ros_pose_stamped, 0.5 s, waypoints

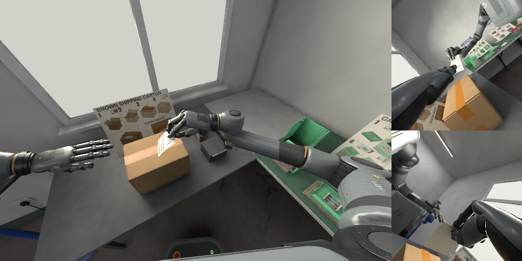R 448 50 336, 1 81 -58, -3 58 81, 0, tips 16 40 123, 24 51 125, 6 54 124, -14 42 56. L 383 339 258, 16 -41 -90, -33 84 -44, 28, tips 58 -103 74, 33 -142 97, 6 -153 101, -22 -144 97. Base. Head -5 46. Camera 131 -7 677, 69 -6 -72, -8 -100 0
right_pose: {position: {x: 0.4484, y: 0.0502, z: 0.3362}, orientation: {x: -0.012, y: 0.890, z: 0.457, w: 0.011}}
right_gripper: {position: 0.0000}
right_thumb: {thumb_x: 0.0164, thumb_y: 0.0402, thumb_z: 0.1228}
right_index: {index_x: 0.0238, index_y: 0.0512, index_z: 0.1251}
right_middle: {middle_x: 0.0056, middle_y: 0.0537, middle_z: 0.1235}
right_ring: {ring_x: -0.0135, ring_y: 0.0424, ring_z: 0.0562}
left_pose: {position: {x: 0.3826, y: 0.3387, z: 0.2575}, orientation: {x: -0.182, y: 0.957, z: -0.221, w: 0.043}}
left_gripper: {position: 0.0282}
left_thumb: {thumb_x: 0.0579, thumb_y: -0.1030, thumb_z: 0.0740}
left_index: {index_x: 0.0333, index_y: -0.1423, index_z: 0.0966}
left_middle: {middle_x: 0.0056, middle_y: -0.1531, middle_z: 0.1014}
left_ring: {ring_x: -0.0218, ring_y: -0.1440, ring_z: 0.0973}
base: {forward: 0.0000, left: 0.0000, turn_left: 0.000}
head: {pan: -0.081, tilt: 0.800}

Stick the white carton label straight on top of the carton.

right_pose: {position: {x: 0.4570, y: 0.1370, z: 0.2832}, orientation: {x: -0.159, y: 0.883, z: 0.431, w: -0.093}}
right_gripper: {position: 0.0003}
right_thumb: {thumb_x: 0.0187, thumb_y: 0.0507, thumb_z: 0.1196}
right_index: {index_x: 0.0231, index_y: 0.0433, index_z: 0.1221}
right_middle: {middle_x: 0.0056, middle_y: 0.0496, middle_z: 0.1218}
right_ring: {ring_x: -0.0134, ring_y: 0.0424, ring_z: 0.0562}
left_pose: {position: {x: 0.3687, y: 0.3142, z: 0.2156}, orientation: {x: -0.228, y: 0.947, z: -0.220, w: 0.055}}
left_gripper: {position: 0.0284}
left_index: {index_x: 0.0330, index_y: -0.1424, index_z: 0.0966}
left_middle: {middle_x: 0.0056, middle_y: -0.1524, middle_z: 0.1023}
left_ring: {ring_x: -0.0215, ring_y: -0.1440, ring_z: 0.0973}
base: {forward: -0.0001, left: 0.0000, turn_left: 0.000}
head: {pan: -0.082, tilt: 0.800}
